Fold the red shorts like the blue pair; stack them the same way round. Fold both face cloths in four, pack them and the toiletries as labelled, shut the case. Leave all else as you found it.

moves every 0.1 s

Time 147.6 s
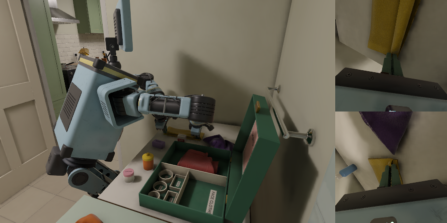C521 R549647505515588544469547417004e534566411 L498647524516588544469547417004e466573569

L500502500
hold
R501501501
R501499501 L500498501
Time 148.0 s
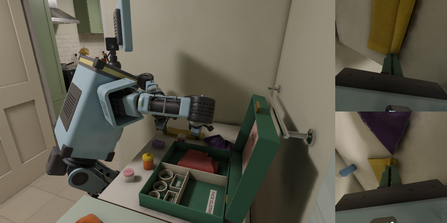C521 R549647505516588544470547417004e534566410 L498647524516588544470547417004e466574569

R503490505498500501500 L502490506498500501500
R506481510496500501500 L503481511497500501500
R507477514496500501500 L504476513496500501500
R505477513496500501500e505483517 L504476513496500502500
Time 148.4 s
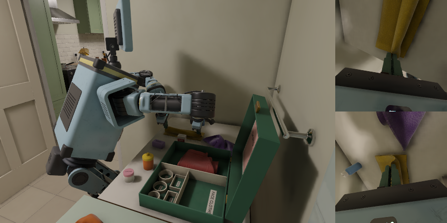C521 R551639510514591540469542415004e536563414 L500639528515591540469542415004e465570575

R506477512495500501500e505483517 L504477513496500502500
R506476513495500502500 L504477514496500502500
R506475516496500502500 L505476516496500502500
R507475517496500501500 L506475517496500502500
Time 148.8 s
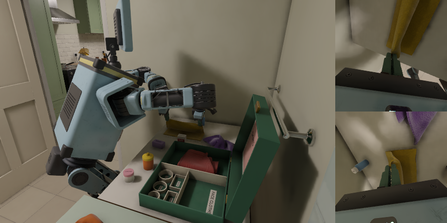C521 R553629516512593534468536412004e537557422 L502629535512593534468536412004e461564583

R506479515495500501500 L506478515496500502500
R505484510496500501500 L504484511496500501500
R501495499501500500500 L500495500500500499500
R496505488505500498500 L495505488505500498500
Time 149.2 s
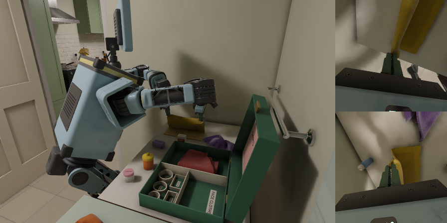C521 R554624519511594532468534412004e538553427 L503624537512594531467534412004e459561588

R493512479507500497500 L493512479508500498500
R492515477508501497500e491509466 L492515477508500498500
R492519480506501498500 L492518480506499498500
R493520484504500498500 L493520483504499498500
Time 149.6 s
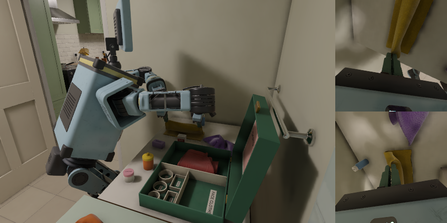C521 R551631510515590541469543416004e535558414 L500631528515590541469544415004e464563577

R495521486503500498500 L494522486503500499500
R496522488503500499500 L496522489503500499500
R497523491 L497522492
R498523493 L497522493
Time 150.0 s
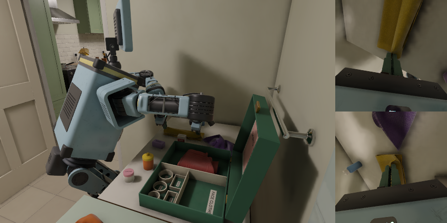C521 R549641505515589544469547417004e533563409 L498640524516588544470547417004e466569570

R498522495 L498522496
R499520497 L499521497
R500512499e501503502 L499513498
R500505499e501499503
